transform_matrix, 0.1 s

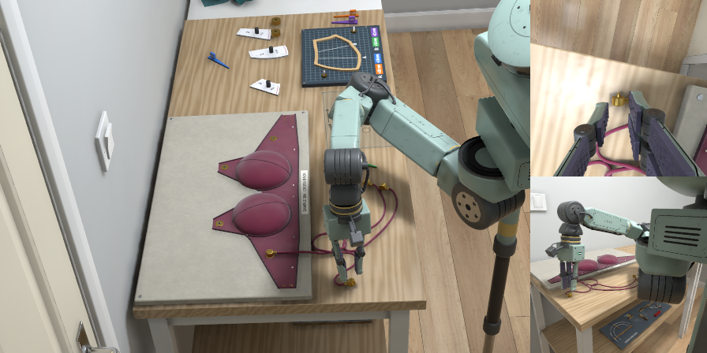R 526 48 48, -1 12 -99, 100 2 -1, 21. Base. Camera 798 1261 1366, -7 -76 -65, -98 16 -8
matrix: -0.014 1.000 -0.007 0.526 0.993 0.015 0.117 0.048 0.117 -0.006 -0.993 0.048; gripper: 0.021
base: 0.000 0.000 0.000

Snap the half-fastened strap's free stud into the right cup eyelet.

matrix: -0.041 0.999 -0.007 0.526 0.996 0.041 0.074 0.052 0.074 -0.004 -0.997 0.031
